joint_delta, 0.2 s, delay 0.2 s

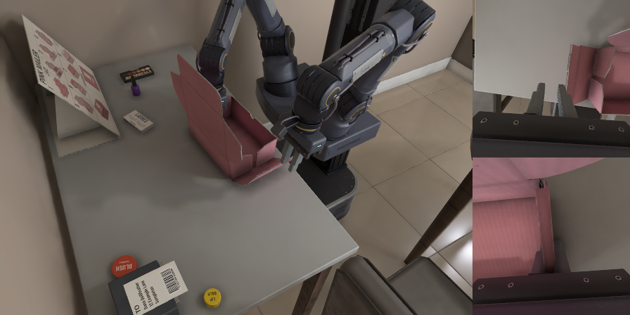R joints -35 37 -6 94 -19 57 37, 454 -10 21, 8 0 -100, 7 -100 0, 9. L joints 0 5 -13 88 -14 75 -8, 428 369 157, 14 -4 -99, 6 -100 5, 20. Torso joints 312. Base. Camera 832 794 800, -34 -58 -74, -86 50 1

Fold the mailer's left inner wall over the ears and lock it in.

R502503501497502503497491 L513511494517520475485500 B500500500
